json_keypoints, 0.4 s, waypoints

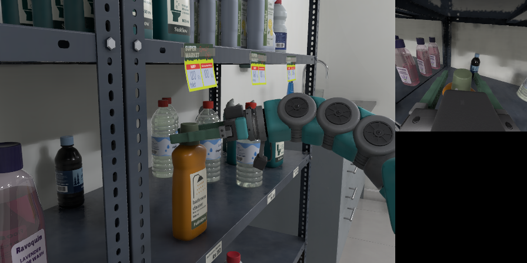R 429 34 1084, 93 33 -17, 34 -94 0, 64. Camera 43 653 1224, 48 -86 -18, -87 -49 0
{"arm": {"points": [317.7, -6.2, 1104.3, 414.6, 73.5, 1083.8, 443.2, -5.5, 1084.2]}}

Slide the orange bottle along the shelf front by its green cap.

{"arm": {"points": [318.0, -7.0, 1105.4, 421.5, 54.7, 1085.0, 437.0, 11.8, 1084.9]}}
